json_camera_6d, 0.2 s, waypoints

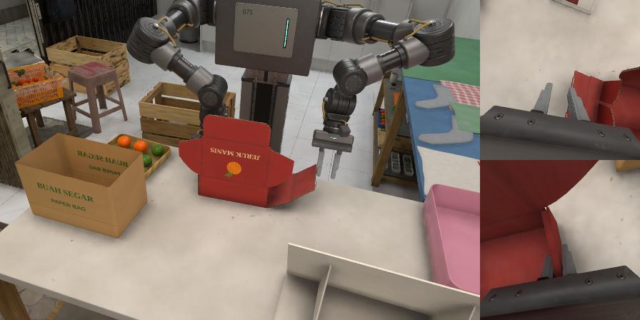R -113 57 1196, -14 97 19, -97 -17 15, 9. L 252 39 1087, -15 98 16, -97 -17 15, 31. Base. Camera 1533, 6 -82 -57
{"right": {"position": [-0.113, 0.057, 1.196], "rotation": [-0.176, 0.161, -0.971, -0.975, -0.167, 0.149], "gripper": 0.009}, "left": {"position": [0.252, 0.039, 1.087], "rotation": [-0.170, 0.133, -0.976, -0.974, -0.172, 0.146], "gripper": 0.031}, "base": [0.000, 0.000, 0.000]}

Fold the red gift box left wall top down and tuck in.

{"right": {"position": [-0.113, 0.063, 1.197], "rotation": [-0.173, 0.130, -0.976, -0.974, -0.169, 0.150], "gripper": 0.000}, "left": {"position": [0.249, 0.071, 1.107], "rotation": [-0.162, 0.135, -0.977, -0.976, -0.167, 0.139], "gripper": 0.031}, "base": [0.000, 0.000, 0.000]}
